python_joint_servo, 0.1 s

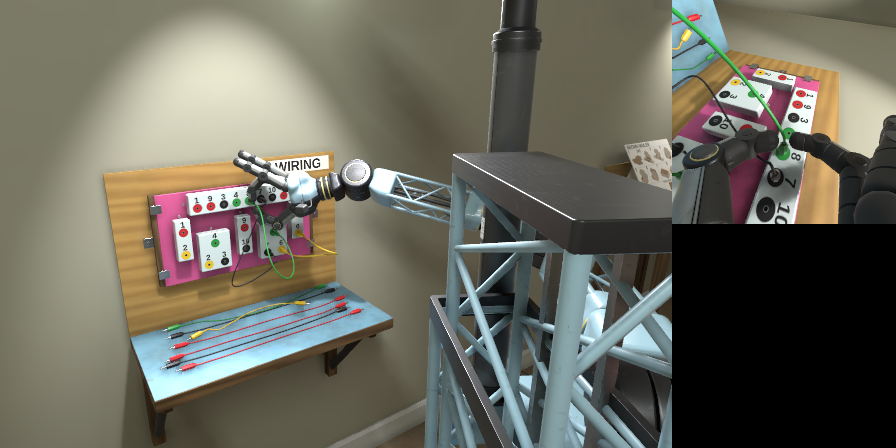R joints -73 86 101 84 -47 31 -49, -515 710 1056, -97 4 -22, -22 -14 96, 12, tips 0 -19 158, 30 125 157, 0 17 160, -30 125 157. Torso joints 341. Base. Camera -314 -413 1342, 1 96 -29, 100 -2 -1
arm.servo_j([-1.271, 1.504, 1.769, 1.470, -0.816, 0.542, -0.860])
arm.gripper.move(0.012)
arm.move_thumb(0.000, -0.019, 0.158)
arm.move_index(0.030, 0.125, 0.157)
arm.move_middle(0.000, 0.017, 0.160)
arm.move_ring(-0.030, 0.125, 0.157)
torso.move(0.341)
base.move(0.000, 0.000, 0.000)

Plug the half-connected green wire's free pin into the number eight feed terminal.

arm.servo_j([-1.271, 1.504, 1.770, 1.469, -0.816, 0.542, -0.860])
arm.gripper.move(0.004)
arm.move_thumb(0.000, -0.015, 0.158)
arm.move_middle(0.000, 0.012, 0.160)
